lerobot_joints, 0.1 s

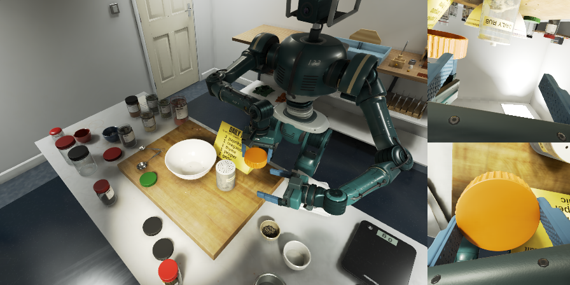R joints 82 4 -80 81 80 -98 -129, 455 50 173, 0 0 -100, 40 -91 0, 85. L joints 40 45 -41 79 132 -61 98, 537 154 174, 18 -96 -20, 98 18 1, 104. Torso joints 486. Base. Camera 1010 373 809, -53 -52 -67, -68 73 -4
{"right_j1.pos": 81.6, "right_j2.pos": 4.3, "right_j3.pos": -79.8, "right_j4.pos": 80.6, "right_j5.pos": 80.0, "right_j6.pos": -97.7, "right_j7.pos": -128.9, "right_grip.pos": 77, "left_j1.pos": 40.3, "left_j2.pos": 44.5, "left_j3.pos": -41.2, "left_j4.pos": 79.0, "left_j5.pos": 131.6, "left_j6.pos": -61.5, "left_j7.pos": 98.1, "left_grip.pos": 94, "t1.pos": 486.0, "forward.pos": 0.0, "left.pos": 0.0, "turn_left.pos": 0.0}

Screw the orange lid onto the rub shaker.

{"right_j1.pos": 83.0, "right_j2.pos": 10.9, "right_j3.pos": -77.7, "right_j4.pos": 84.6, "right_j5.pos": 81.9, "right_j6.pos": -100.0, "right_j7.pos": -133.6, "right_grip.pos": 68, "left_j1.pos": 39.9, "left_j2.pos": 38.0, "left_j3.pos": -43.4, "left_j4.pos": 76.8, "left_j5.pos": 128.4, "left_j6.pos": -57.4, "left_j7.pos": 96.9, "left_grip.pos": 94, "t1.pos": 486.0, "forward.pos": 0.0, "left.pos": -0.1, "turn_left.pos": 0.0}
